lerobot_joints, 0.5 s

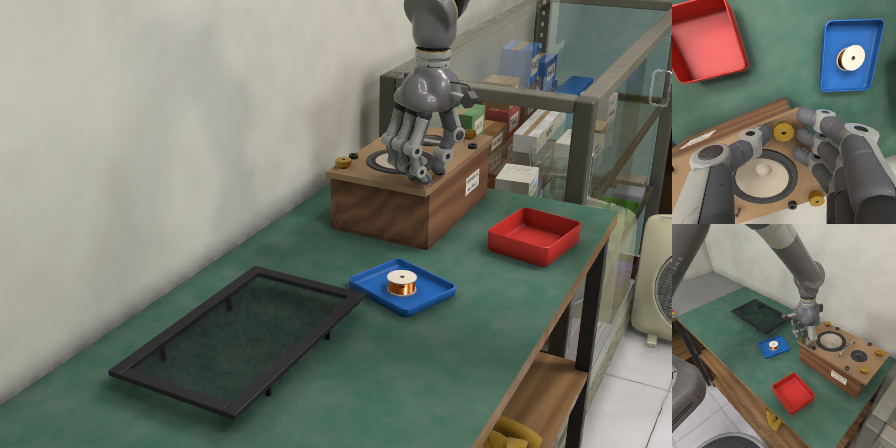R joints 32 38 13 103 -21 45 -75, 573 -197 155, 2 3 -100, 66 75 4, 34, tips 0 -29 176, 30 25 178, 0 28 179, -30 24 177. Torso joints 843. Base. Camera 379 1218 683, 22 -88 -41, -97 -24 -1
{"j1.pos": 32.2, "j2.pos": 38.3, "j3.pos": 13.0, "j4.pos": 103.2, "j5.pos": -21.3, "j6.pos": 45.5, "j7.pos": -75.4, "grip.pos": 22, "thumb_x.pos": 0.0, "thumb_y.pos": -28.8, "thumb_z.pos": 176.0, "index_x.pos": 30.3, "index_y.pos": 24.9, "index_z.pos": 177.6, "middle_x.pos": 0.0, "middle_y.pos": 28.2, "middle_z.pos": 178.7, "ring_x.pos": -30.3, "ring_y.pos": 24.2, "ring_z.pos": 177.0, "t1.pos": 842.7, "forward.pos": 0.0, "left.pos": 0.0, "turn_left.pos": 0.0}

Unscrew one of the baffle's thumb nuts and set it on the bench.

{"j1.pos": 17.9, "j2.pos": 36.8, "j3.pos": -3.7, "j4.pos": 104.8, "j5.pos": -7.1, "j6.pos": 42.6, "j7.pos": -20.9, "grip.pos": 22, "thumb_x.pos": 0.0, "thumb_y.pos": -29.8, "thumb_z.pos": 175.9, "index_x.pos": 30.3, "index_y.pos": 26.2, "index_z.pos": 177.6, "middle_x.pos": 0.0, "middle_y.pos": 27.2, "middle_z.pos": 177.7, "ring_x.pos": -30.3, "ring_y.pos": 26.3, "ring_z.pos": 177.3, "t1.pos": 842.7, "forward.pos": 0.0, "left.pos": 0.0, "turn_left.pos": 0.0}
